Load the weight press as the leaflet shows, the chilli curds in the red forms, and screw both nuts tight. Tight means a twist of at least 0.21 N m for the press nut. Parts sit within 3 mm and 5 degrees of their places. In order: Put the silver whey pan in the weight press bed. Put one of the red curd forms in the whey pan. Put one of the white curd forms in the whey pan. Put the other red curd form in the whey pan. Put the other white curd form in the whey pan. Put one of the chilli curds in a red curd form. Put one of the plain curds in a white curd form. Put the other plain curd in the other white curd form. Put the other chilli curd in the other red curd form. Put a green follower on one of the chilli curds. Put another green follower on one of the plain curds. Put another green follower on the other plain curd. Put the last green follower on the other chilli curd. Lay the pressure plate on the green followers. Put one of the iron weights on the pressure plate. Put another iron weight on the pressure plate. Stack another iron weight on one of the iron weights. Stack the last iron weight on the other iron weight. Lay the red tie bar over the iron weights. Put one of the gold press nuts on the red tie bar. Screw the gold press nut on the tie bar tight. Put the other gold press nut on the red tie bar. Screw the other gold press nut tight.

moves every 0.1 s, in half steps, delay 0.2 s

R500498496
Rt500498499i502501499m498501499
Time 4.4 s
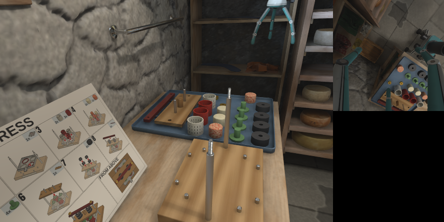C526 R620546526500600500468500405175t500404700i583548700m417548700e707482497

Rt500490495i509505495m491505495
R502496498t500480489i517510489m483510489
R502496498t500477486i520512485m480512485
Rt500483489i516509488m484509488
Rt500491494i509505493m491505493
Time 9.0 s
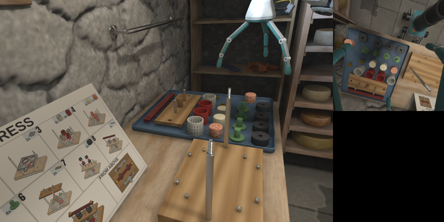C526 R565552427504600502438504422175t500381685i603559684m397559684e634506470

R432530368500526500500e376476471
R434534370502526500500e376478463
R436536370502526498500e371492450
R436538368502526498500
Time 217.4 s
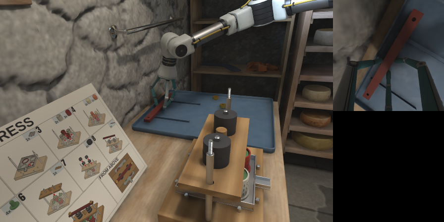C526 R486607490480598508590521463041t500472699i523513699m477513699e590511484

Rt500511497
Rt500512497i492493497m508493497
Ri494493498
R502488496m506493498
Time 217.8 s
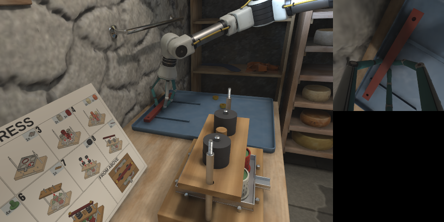C526 R486608490480598508590521463027t500475699i513511697m487511697e590511484

R504472494
R510456475
R519442443
R527434409e519462523
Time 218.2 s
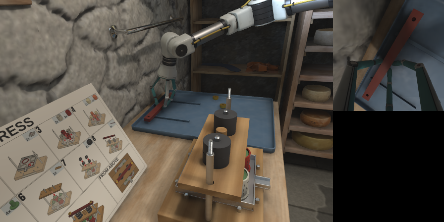C526 R487605489480598508590521463026t500475699i512511697m488511697e591509485

R537432388e517460521
R539432376e511460515
R542434372
R542434370
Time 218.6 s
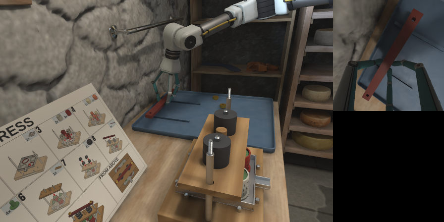C526 R491595474480598508590522463025t500475699i511511697m489511697e594503489

R542434370
R542436368
R542436368500498498500e481470485
R542436368e477470481
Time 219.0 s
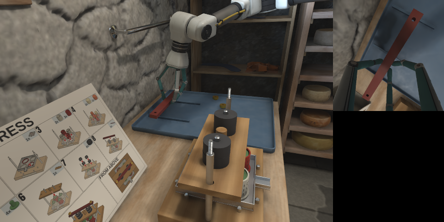C526 R498585454480598508590522463025t500475699i511511697m489511697e594498489

R542436370e471466474
R542436368e472468472
R542436370e470468468
R544438368e464470462
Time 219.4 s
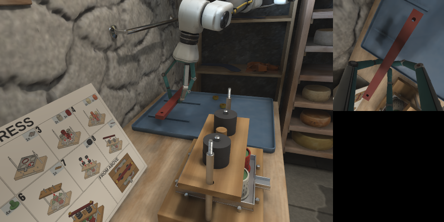C526 R504575433480598508591521463025t500475699i511511697m489511697e589493485

R542438370498500498500e463468456
R542440370e459466449
R542438368
R544440366
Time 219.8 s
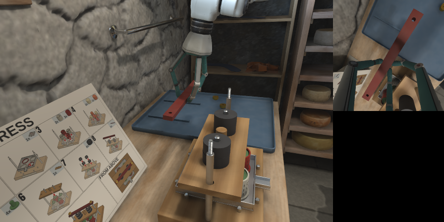C526 R511566413481598508591521463025t500475699i511511697m489511697e583488478

R544440368500498500500
R542440368
R544442368
R544446368
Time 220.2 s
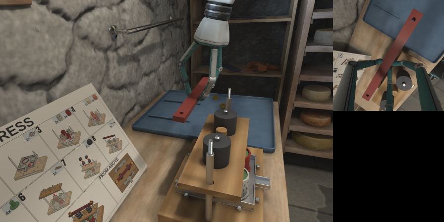C526 R518557392480598508591521464025t500475699i511511697m489511697e576482467

R544452370e463466414
R541464384e469470418
R534482406
R524496437
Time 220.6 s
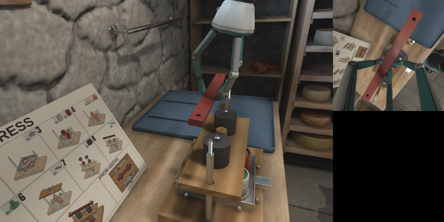C526 R524549372480598508591521464025t500475699i511511697m489511697e569477453

R512504465
R507506484498500500500
R502506494
R502506498
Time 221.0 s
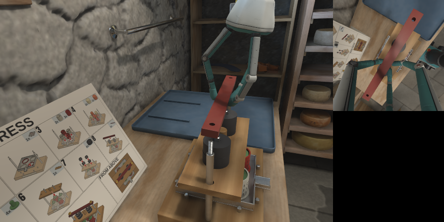C526 R527549364481598507591521464025t500475699i511511697m489511697e567476447

hold
hold
hold
hold
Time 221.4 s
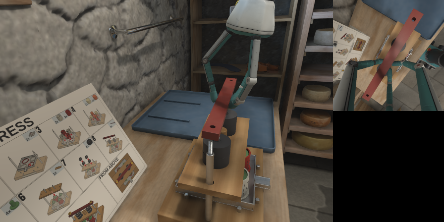C526 R527550364481598507591521464025t500475699i511511697m489511697e567477447

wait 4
R498502498500500492500
R496504498499500486500
R496504498499500486500
hold
hold
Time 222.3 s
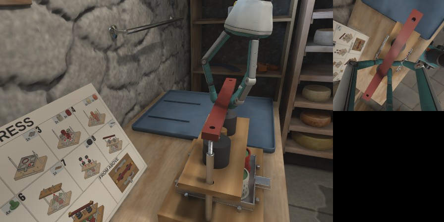C526 R527551364485599506592516464025t500475699i511511697m489511697e567478446

hold
hold
hold
R500498496500500498500
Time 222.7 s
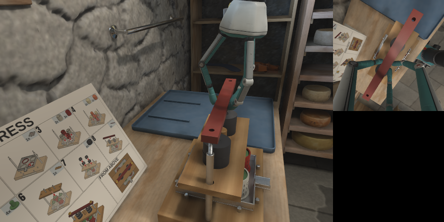C526 R527551364487599506592514464025t500475699i511511697m489511697e567478446

R500500496
R500508496
R502520498
R502532498
R502540498
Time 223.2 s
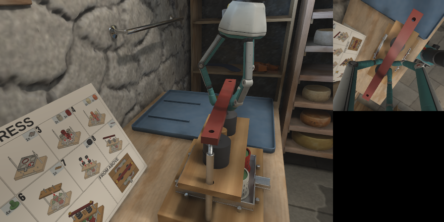C526 R527552364488599506592513464025t500475699i511511697m489511697e566479446

R502538498
R502532496
R502520496
hold
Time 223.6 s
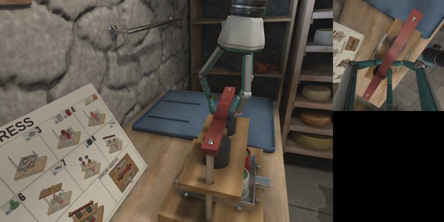C526 R527558364488599506592513464025t500475699i511511697m489511697e566482446

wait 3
R500498498t500507498i501496499m499496499
R500496498t500500499i509501501m491501502
R500490498t500495500i514504502m486504502
R502476500t500495501i515504503m485504503
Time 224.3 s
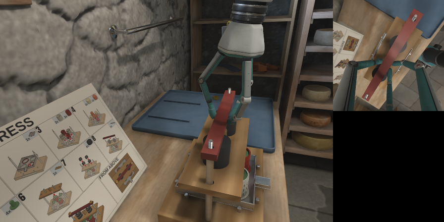C526 R527560364488599506592513464026t500475699i512511697m488511697e566483446

R502462506t500495501i510503501m490503501
R504454540t500498501i503501501m497501501e520474541
R503454580498498498500t500502500i497498500m503498500e534474572
R501458618498496498500t500505500i495498500m505498500
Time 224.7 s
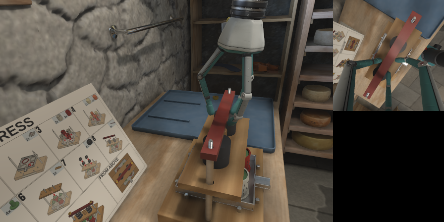C526 R527556365488599506592513464051t500469699i528516700m472515700e567481448

R504468638498496496500t500505500i495498500m505498500
R507482647498496496500t500503499i496498499m504498499
R515496647500496496500t500507498i490494497m510494497
R522514644500494496500t500501500i500499500m501500500
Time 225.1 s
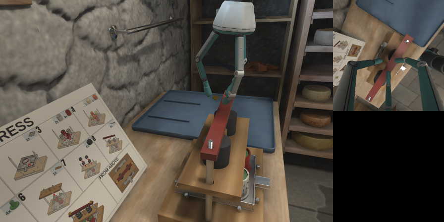C526 R527550383489599505593512465040t500473699i523513700m477513700e575479465

R528528642500494496500i502501501m498501501e584524605
R532542638500494494500
R536550636498494494500
R540556633
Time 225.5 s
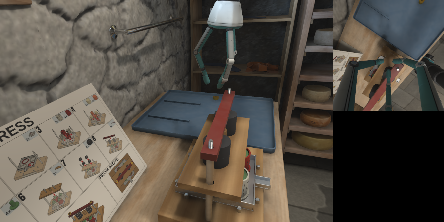C526 R530553406491600503594509468036t500475699i521512699m479512699e588482483

R543560629498494496500
R545566627500494496500e598538570
R545568625500494496500e602532564
R545572623500494496500
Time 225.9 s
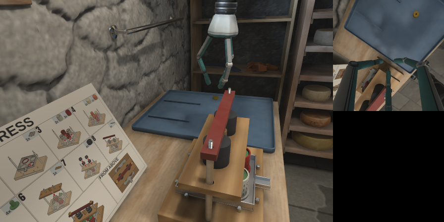C526 R536562428494600502595506471037t500475699i521512700m479512699e604489496

R545572621500494496500
R547574621500494496500
R547576621500496496500
R547576621498496496500
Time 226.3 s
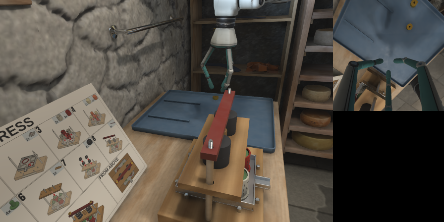C526 R543573448496600501597504474037t500475699i521512700m479512699e619495505

R547576621498496496500
R545576617500496496500
R542574611500496498500
R535564592
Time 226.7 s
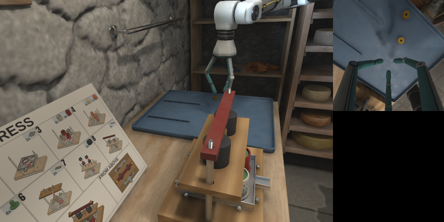C526 R550586468499600500597501477037t500475699i521512700m479512699e634499509

R528552568
R518534541502498500500
hold
R504506504
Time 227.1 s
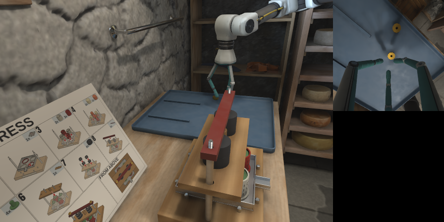C526 R556597482500600499598500478037t500475699i521512700m479512699e641502511

hold
hold
hold
R500510498e494498500
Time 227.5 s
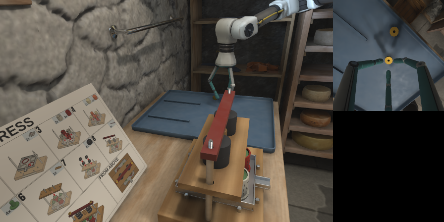C526 R556598484500600500598500479037t500475699i521512700m479512699e642503511

R500522498
R500536500
R500544498
R502544498500500498500
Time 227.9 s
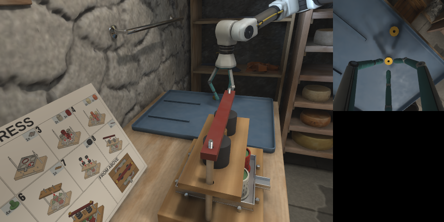C526 R556601484500600500598500479037t500475699i521512700m479512699e641503511

R502538496t500502500i497499500m502499500
R502524498t500508500i493496500m507496500
R500512498t500503500i499499500m501499500
R500504498t500506499i492495498m508495498
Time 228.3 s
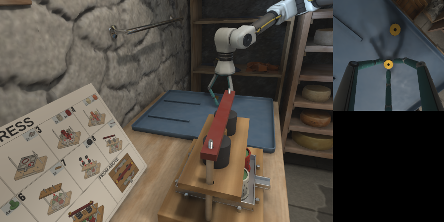C526 R556608484501600500598499479031t500478699i519511700m481511700e639505510

Rt500512496i484490494m516491494
Rt500520493i474485489m526485489
Rt500520493i474485489m525486489
Rm524487490
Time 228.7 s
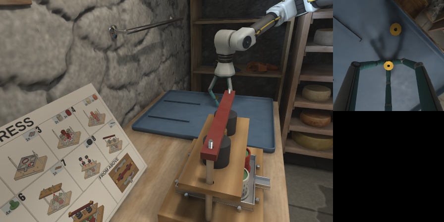C526 R556609484501600500598499479023t500482698i516509699m485508699e639505510

Rt500518494
R502488496
R502472494
R497452478500498502500
R491434449500492502500
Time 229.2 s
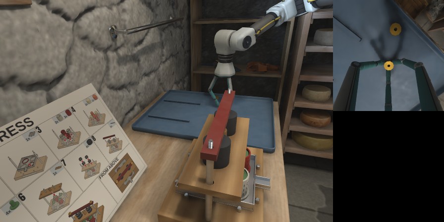C526 R556608484501600500598499479022t500483698i516509699m485508698e639505510

R485420419500486500500
R480414397500480500500e458474494
R479410387500476498500
R479410383500474500500m525488490
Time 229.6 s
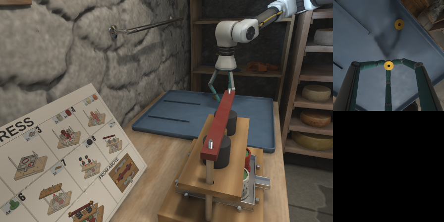C526 R554597474500600500599500484022t500483698i516509699m485508698e636502510

R479410381500472500500
R477412380500470500500
R477412380500470500500
R479412381500468498500e422460469
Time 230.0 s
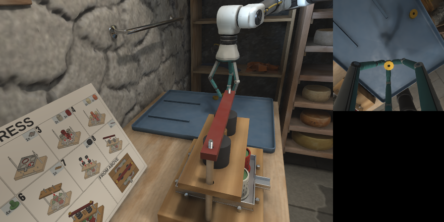C526 R551583456500600500600500499022t500483698i516509699m485509698e626498507

R479412381500468500500e416456461
R479412379500468500500e416454457
R479414379500470500500
R477414378498470500500
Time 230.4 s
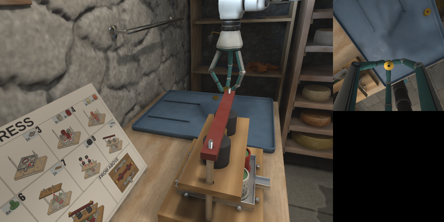C526 R547570437500600501599500517022t500483698i516509699m485509698e612491501

R477416378498470500500
R477416376498472500500e418454433
R475420378500474500500e420450427
R475424378500476500500e422452421
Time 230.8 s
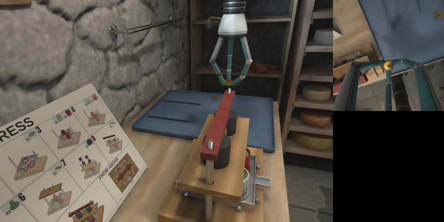C526 R543556418500600500594500533022t500483698i516509699m485509698e598484491

R476442390500480500500t500517494i473485488e432464426
R479466411e447482441
R486486439e464492458
R492500465
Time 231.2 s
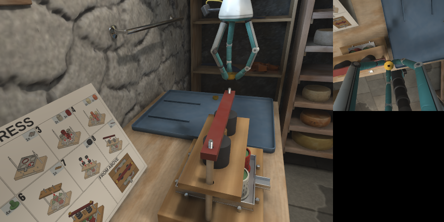C526 R539546401500600500590500544022t500483698i516509699m485509698e586477479

R497504486
R500506496
hold
hold
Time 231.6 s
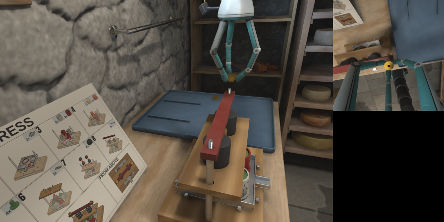C526 R538547397500600500590500544022t500483698i516509699m485509698e583477476

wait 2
R500502496
R500504496
R500504496
R500502498t500517495i473484488m525489490
